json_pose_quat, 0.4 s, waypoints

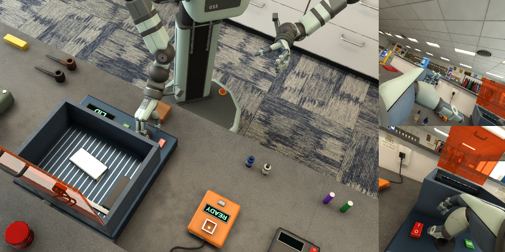R 547 -383 114, 51 6 -86, 46 -86 21, 37, tips 11 11 105, 20 61 106, 5 61 105, -9 34 55. L 469 25 277, 29 -96 -3, -89 -26 -37, 81, tips 13 10 103, 18 -89 104, 3 -89 105, -11 -90 102. Camera 1198 -506 1217, -50 19 -85, 29 96 5
{"right": {"position": [0.547, -0.383, 0.114], "rotation": [0.040, 0.929, 0.257, 0.262], "gripper": 0.037, "thumb": [0.011, 0.011, 0.105], "index": [0.020, 0.061, 0.106], "middle": [0.005, 0.061, 0.105], "ring": [-0.009, 0.034, 0.055]}, "left": {"position": [0.469, 0.025, 0.277], "rotation": [0.301, 0.485, -0.530, 0.627], "gripper": 0.081, "thumb": [0.013, 0.010, 0.103], "index": [0.018, -0.089, 0.104], "middle": [0.003, -0.089, 0.105], "ring": [-0.011, -0.090, 0.102]}}

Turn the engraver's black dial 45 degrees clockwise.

{"right": {"position": [0.515, -0.407, 0.095], "rotation": [-0.039, 0.938, 0.211, 0.273], "gripper": 0.044, "thumb": [0.012, 0.010, 0.105], "index": [0.020, 0.067, 0.106], "middle": [0.005, 0.067, 0.105]}, "left": {"position": [0.470, 0.023, 0.277], "rotation": [0.300, 0.485, -0.530, 0.627]}}
